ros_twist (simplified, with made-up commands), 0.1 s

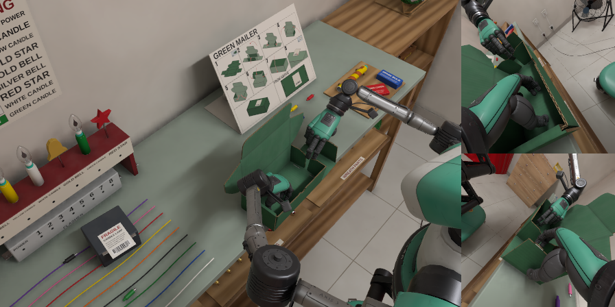R 458 -348 55, 13 16 -98, 10 98 18, 61, tips 15 10 125, 24 86 126, 7 85 125, -10 41 64, -21 39 58. L 488 -129 17, 1 0 -100, 22 97 0, 55, tips 14 -12 124, 24 -83 125, 6 -80 125, -10 -41 65, -21 -39 58. Base. Camera 221 587 1142, 33 -55 -76, -86 -51 0

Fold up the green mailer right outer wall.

right_twist: {linear: {x: -0.005, y: 0.034, z: 0.026}, angular: {x: -0.37, y: 0.09, z: -0.10}}
right_gripper: {position: 0.043}
right_thumb: {thumb_x: 0.000, thumb_y: 0.000, thumb_z: 0.000}
right_index: {index_x: 0.008, index_y: -0.020, index_z: 0.000}
right_middle: {middle_x: 0.001, middle_y: -0.027, middle_z: 0.004}
right_ring: {ring_x: 0.000, ring_y: 0.000, ring_z: -0.013}
right_little: {little_x: 0.000, little_y: 0.000, little_z: 0.000}
left_twist: {linear: {x: 0.000, y: 0.000, z: 0.000}, angular: {x: 0.00, y: 0.00, z: 0.00}}
left_gripper: {position: 0.054}
left_thumb: {thumb_x: 0.000, thumb_y: 0.000, thumb_z: 0.000}
left_index: {index_x: 0.000, index_y: 0.000, index_z: 0.000}
left_middle: {middle_x: 0.000, middle_y: 0.000, middle_z: 0.000}
left_ring: {ring_x: 0.000, ring_y: 0.000, ring_z: 0.000}
left_little: {little_x: 0.000, little_y: 0.000, little_z: 0.000}
cmd_vel: {linear: {x: 0.000, y: 0.000}, angular: {z: 0.00}}
